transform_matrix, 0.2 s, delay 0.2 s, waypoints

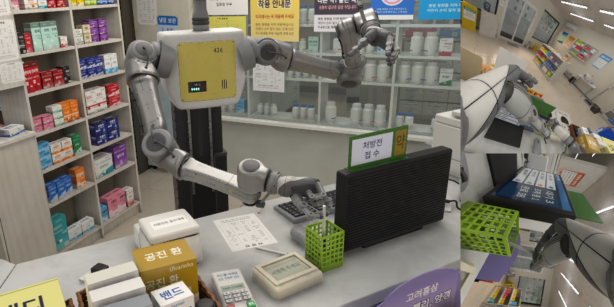R 818 116 167, 91 15 -39, -7 98 20, 0, tips 18 42 122, 19 60 123, 7 48 69, -11 46 62. L 543 407 533, 46 -77 -44, -85 -53 4, 104, tips 9 10 133, 25 -112 135, 7 -113 135, -11 -113 131. Camera 1777 -423 732, -90 27 -34, 30 95 -4
right matrix: -0.409 -0.075 0.910 0.818 0.155 0.977 0.150 0.116 -0.899 0.202 -0.388 0.167; gripper: 0.000; thumb: 0.018 0.042 0.122; index: 0.019 0.060 0.123; middle: 0.007 0.048 0.069; ring: -0.011 0.046 0.062
left matrix: 0.261 -0.850 0.457 0.543 -0.354 -0.525 -0.774 0.407 0.898 0.041 -0.438 0.533; gripper: 0.104; thumb: 0.009 0.010 0.133; index: 0.025 -0.112 0.135; middle: 0.007 -0.113 0.135; ring: -0.011 -0.113 0.131

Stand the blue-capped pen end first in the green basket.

right matrix: -0.417 -0.060 0.907 0.818 0.152 0.979 0.135 0.116 -0.896 0.194 -0.399 0.137; thumb: 0.019 0.047 0.120; index: 0.020 0.057 0.121
left matrix: 0.260 -0.850 0.458 0.543 -0.354 -0.525 -0.774 0.407 0.898 0.040 -0.437 0.532
